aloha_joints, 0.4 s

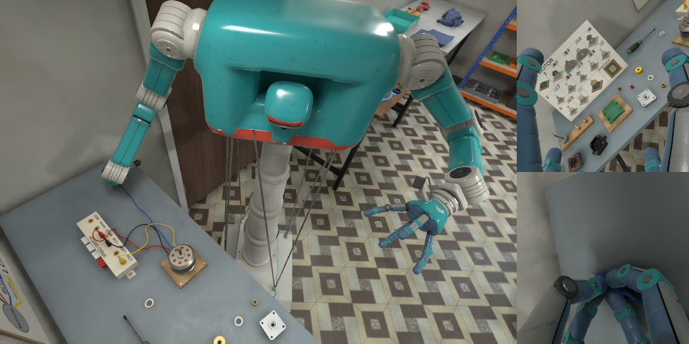R joints -26 28 4 74 -3 -77 -6, -2 -627 17, -48 -48 -74, 87 -11 -49, 3, tips 0 -4 121, 13 0 121, 0 13 121, -6 0 123. L joints -17 52 -1 131 -89 40 -125, 348 256 377, 54 -75 -37, -77 -63 15, 126, tips 0 73 123, 73 0 123, 0 -73 123, -73 0 123. Torso joints 680. Base. Camera 650 -57 896, -66 1 -76, -9 99 8
[-0.305, 0.914, -0.013, 2.286, -1.552, 0.705, -2.176, 1.00, 0.000, 0.073, 0.123, 0.073, 0.000, 0.123, 0.000, -0.073, 0.123, -0.073, 0.000, 0.123, -0.455, 0.489, 0.073, 1.291, -0.061, -1.343, -0.110, 0.02, 0.000, -0.004, 0.121, 0.013, 0.000, 0.121, 0.000, 0.013, 0.121, -0.006, 0.000, 0.123, 0.680, 0.000, 0.000, 0.000]

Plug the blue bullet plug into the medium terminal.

[-0.305, 0.914, -0.012, 2.286, -1.551, 0.705, -2.178, 1.00, 0.000, 0.073, 0.123, 0.073, 0.000, 0.123, 0.000, -0.073, 0.123, -0.073, 0.000, 0.123, -0.468, 0.490, 0.077, 1.329, -0.057, -1.365, -0.111, 0.00, 0.000, 0.021, 0.100, -0.022, 0.000, 0.090, 0.000, -0.022, 0.089, 0.031, 0.000, 0.083, 0.680, 0.000, 0.000, 0.000]
